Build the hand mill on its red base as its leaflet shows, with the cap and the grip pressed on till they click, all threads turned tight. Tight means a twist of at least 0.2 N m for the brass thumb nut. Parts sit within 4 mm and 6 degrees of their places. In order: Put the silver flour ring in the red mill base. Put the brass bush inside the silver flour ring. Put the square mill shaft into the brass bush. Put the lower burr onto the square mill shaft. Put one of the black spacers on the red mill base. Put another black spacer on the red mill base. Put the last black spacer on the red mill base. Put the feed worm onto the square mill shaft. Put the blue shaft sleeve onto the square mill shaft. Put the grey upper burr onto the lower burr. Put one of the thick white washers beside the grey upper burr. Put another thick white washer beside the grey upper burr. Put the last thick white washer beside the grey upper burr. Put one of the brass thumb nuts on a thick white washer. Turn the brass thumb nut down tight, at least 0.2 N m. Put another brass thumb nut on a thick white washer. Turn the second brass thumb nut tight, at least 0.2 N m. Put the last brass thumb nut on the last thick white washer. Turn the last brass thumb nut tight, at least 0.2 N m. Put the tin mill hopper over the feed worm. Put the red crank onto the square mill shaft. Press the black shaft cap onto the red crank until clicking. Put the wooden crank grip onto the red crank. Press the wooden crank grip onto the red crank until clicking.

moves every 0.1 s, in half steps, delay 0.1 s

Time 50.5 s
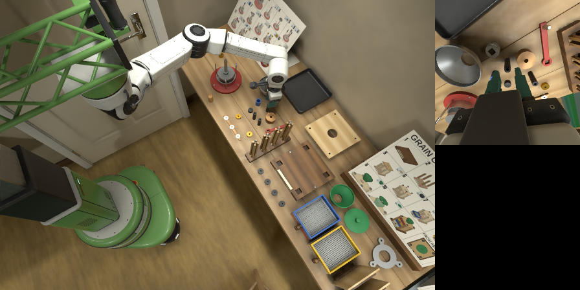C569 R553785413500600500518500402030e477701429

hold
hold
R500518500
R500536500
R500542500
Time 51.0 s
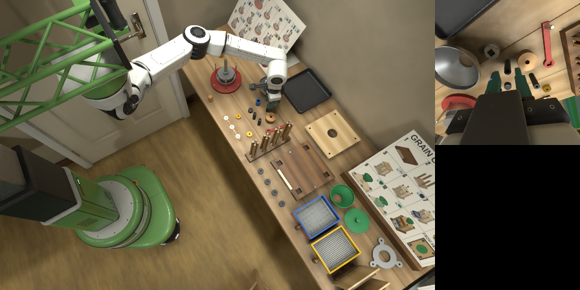C569 R553788413500600500518500402030e477704428

R500534502
R500522500
hold
hold
R500498500500502500470
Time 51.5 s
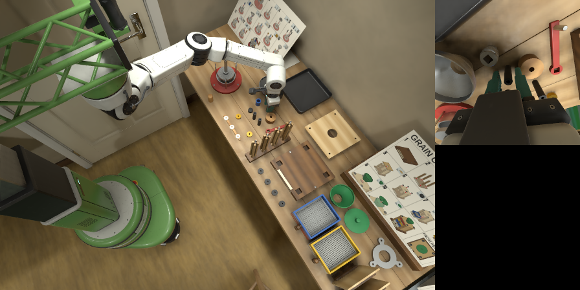C569 R553794413500600500518500402030e477707427

hold
hold
hold
hold
hold
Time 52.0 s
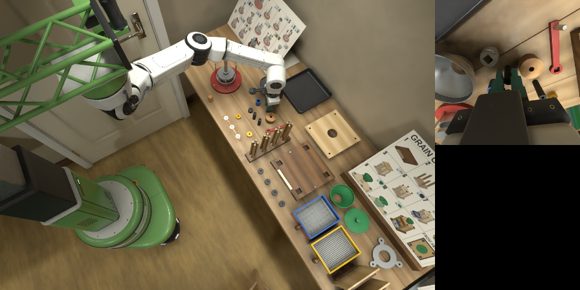C569 R554794413500600500517500401015e477706427

hold
hold
R500476498
R500450498
R500428500e492456522
R498420502e490450524
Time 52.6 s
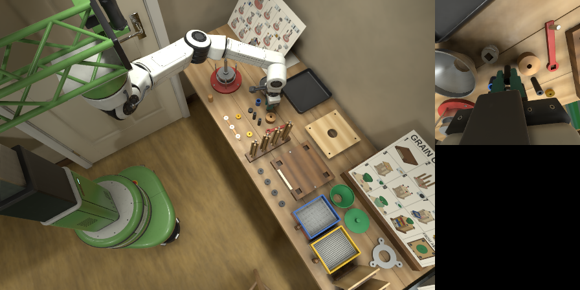C569 R554787413500600500517500401015e476701429

R496414506e492452522
R490416512500498500500e484456524
R476426532500490500500e466458532
R462438552498484500500
R446462576498478500500
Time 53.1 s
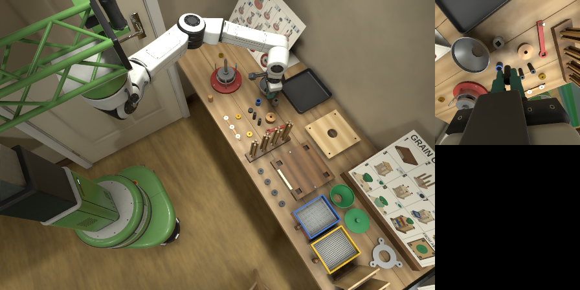C569 R550766418500600500522500402015e469690437

R436482590500472500500e428490538
R429496596500470502500e424492534
R429498596500470502500e428496528
R427500598500472500500e428500524
R427500598500472500500e430500520
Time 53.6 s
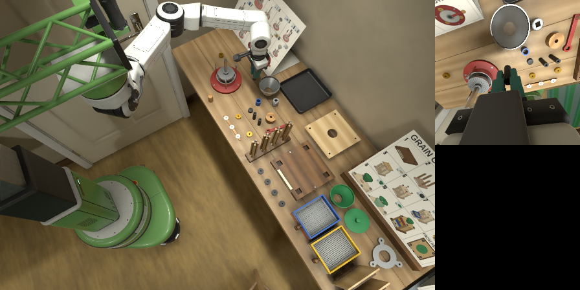C569 R532762442500600500546500411015e449689446

R429500596500472500500e436498516
R436502588500474500500e446498512
R454514564502482500500
R474526536502490500500
R490520514
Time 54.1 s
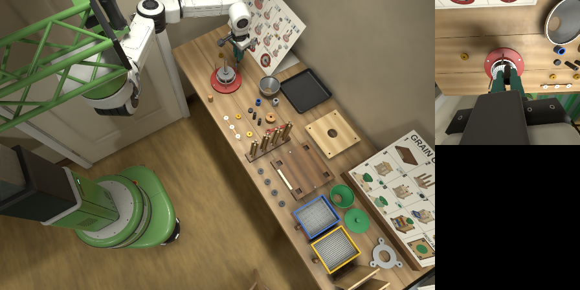C569 R517764464500600500563500423015e437690448

hold
hold
hold
R500504498
R500510498
R500512500
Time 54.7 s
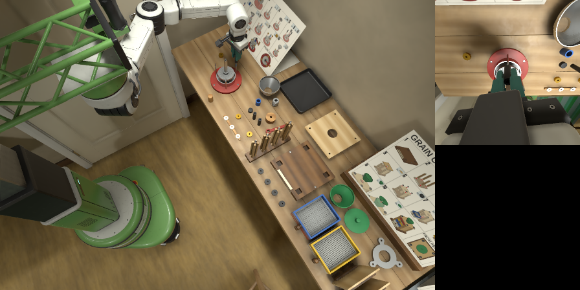C569 R516767465500600500564500423015e437691448

R500510500
R500510500
R500510500
R500506500
hold
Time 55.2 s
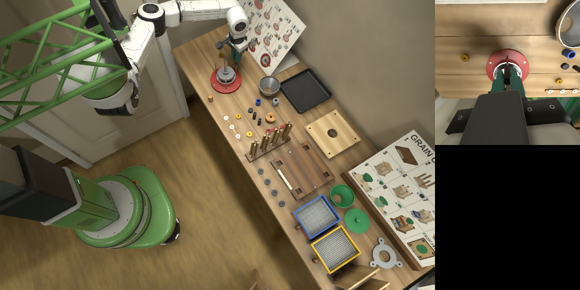C569 R516770465500600500564500423015e437693448

hold
R500510500
R500518500
R500518498
R500512498
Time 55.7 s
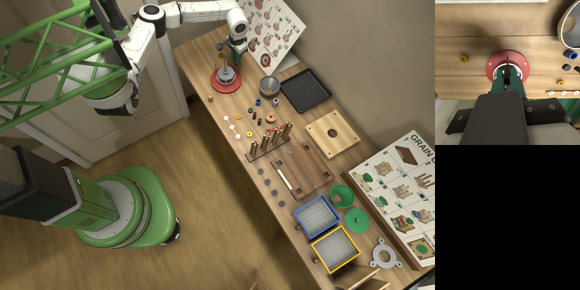C569 R516773465500600500564500423015e437694447

R500510500
R500508500
R500506500
hold
hold
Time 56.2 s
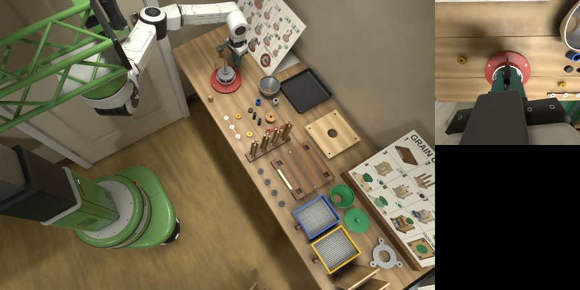C569 R516775465500600500564500423015e438696447

hold
R500512500
R500526500
R500538500
R500540500e510516494
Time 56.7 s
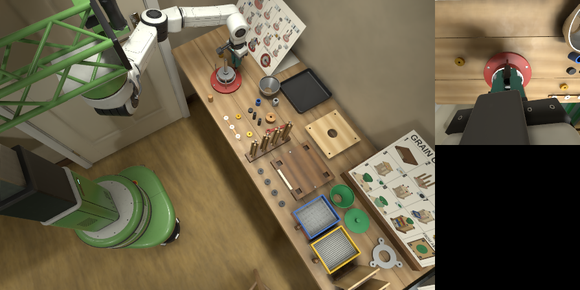C569 R516780465500600500564500423015e439699446

R500542500
R500540500
R500536498
R500526498
R500512500
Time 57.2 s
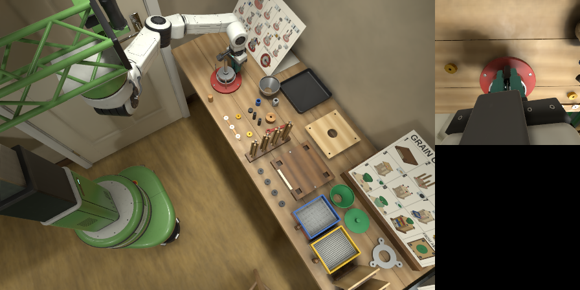C569 R516790465500600500564500423015e441704444

hold
R498500500
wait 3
R500500500500500500515
hold
hold
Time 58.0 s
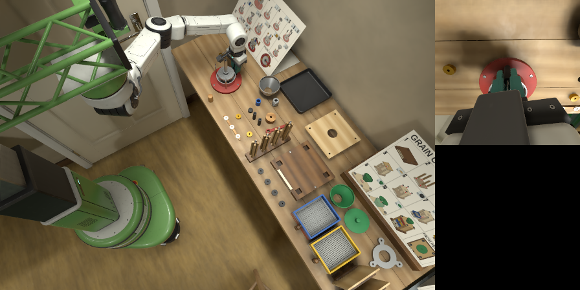C569 R516790465501600500564500423015e441704444

hold
hold
hold
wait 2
R500474500
R500448498
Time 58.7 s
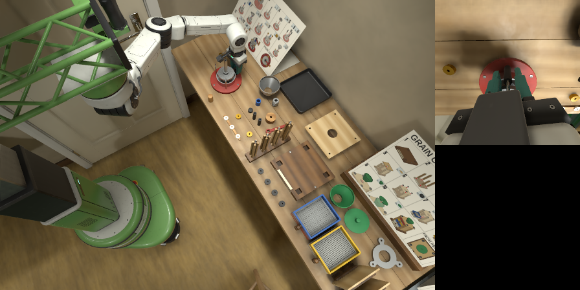C569 R516790465500600500564500423030e440703444

R500426498e490456516
R504424490498504502500e494452514
R516448456498524500500
R528480416500548500500
R537500394500560500500
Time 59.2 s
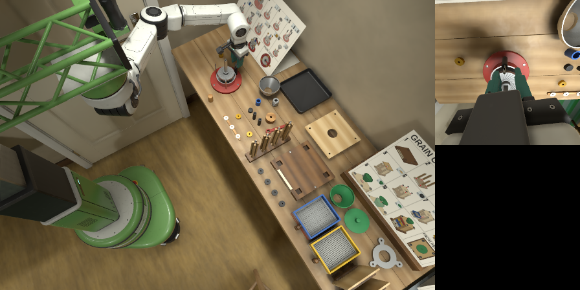C569 R518775458500600500554500416030e439695447

R539508388500564500500e540500492
R539514384500566502500e548502488
R539512384500566500500e554502486
R539512386498564500500e558504482
R539512386500564500500e564508476
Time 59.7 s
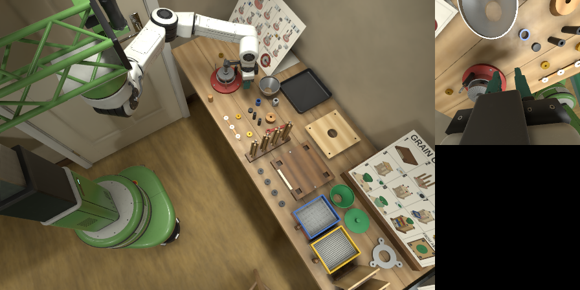C569 R529777428500600500497500400030e452696444

R539514388500564500500e566508472
R535516396500560500500e562510470
R522526428500540500500e546516474
R510536464500520500500e524520482
R504526490
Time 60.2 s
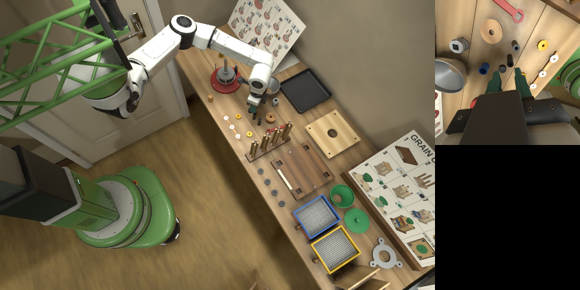C569 R537783404500600501451501413030e466699437

hold
hold
hold
R500518500
R500536500
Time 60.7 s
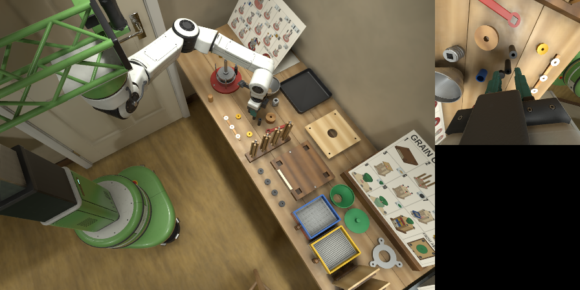C569 R537786403500600500450500413030e466701436

R500542498
R500536500
R498522500
hold
hold
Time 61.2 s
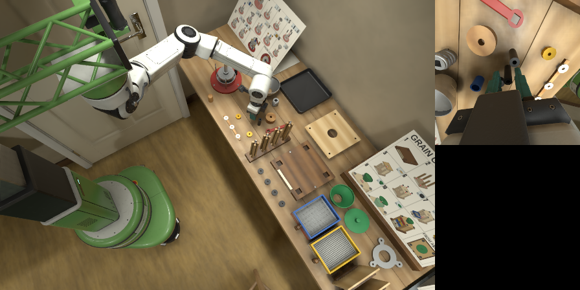C569 R537794403500600500450500413030e466705434

R500498500498500500470
hold
R500500500500500500500
R500500498
hold
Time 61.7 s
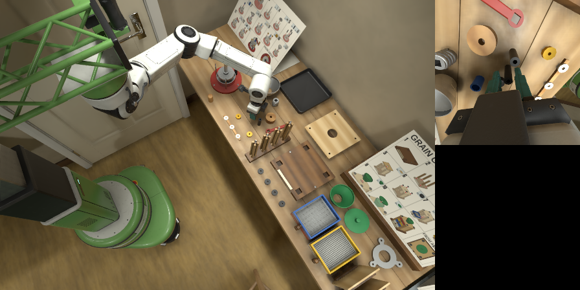C569 R537794403500600500450500413022e466705434

hold
hold
hold
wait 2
R500476500
R500450500e500468512
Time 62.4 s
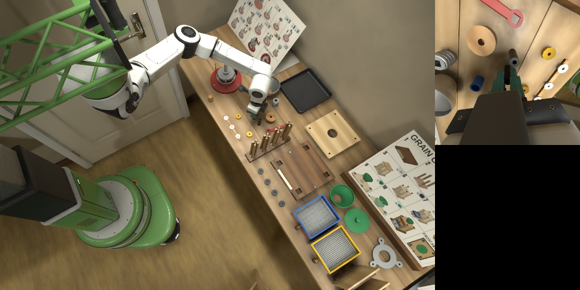C569 R537791403500600500450500413014e466705435

R500428500e496454518
R500418500e496452518
R500412500e496452516
R498412500e496450514
R496412502e494448514
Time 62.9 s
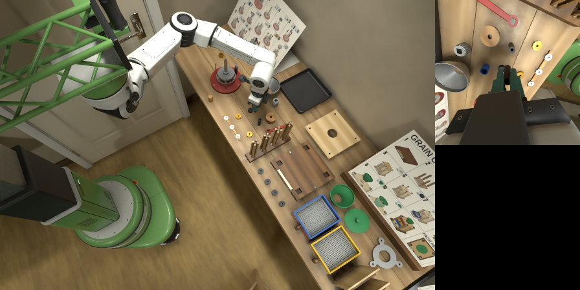C569 R537771403500600500450500413014e465692439

R494414508
R484420524
R470430542
R450452566
R436474586e412502530
